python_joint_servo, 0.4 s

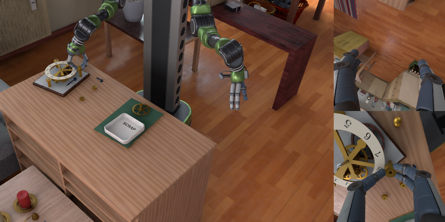R joints -9 -4 101 -30 -71 -128, 483 -208 886, -2 0 -100, -78 63 1, 15, tips 0 -16 144, 12 16 145, -12 17 146. L joints 41 35 73 -29 -110 -44, 532 686 1057, 33 34 -88, -94 6 -33, 126, tips 0 75 145, 12 -74 147, -12 -74 147. Torso joints 746. Base. Camera 1766 919 2073, -68 -31 -67, -45 89 4
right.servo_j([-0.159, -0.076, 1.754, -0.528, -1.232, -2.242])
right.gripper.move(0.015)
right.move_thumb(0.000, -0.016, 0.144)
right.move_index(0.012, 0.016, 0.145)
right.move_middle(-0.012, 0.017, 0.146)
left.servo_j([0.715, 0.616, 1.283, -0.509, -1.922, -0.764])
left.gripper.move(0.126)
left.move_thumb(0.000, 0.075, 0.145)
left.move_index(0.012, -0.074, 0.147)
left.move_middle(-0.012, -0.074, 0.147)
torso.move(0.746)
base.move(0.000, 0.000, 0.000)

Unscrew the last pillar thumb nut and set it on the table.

right.servo_j([-0.070, -0.136, 1.819, -0.165, -1.000, -2.888])
right.gripper.move(0.000)
right.move_thumb(0.000, -0.004, 0.139)
right.move_index(0.012, 0.007, 0.142)
right.move_middle(-0.012, 0.005, 0.142)
left.servo_j([0.715, 0.615, 1.284, -0.509, -1.922, -0.764])
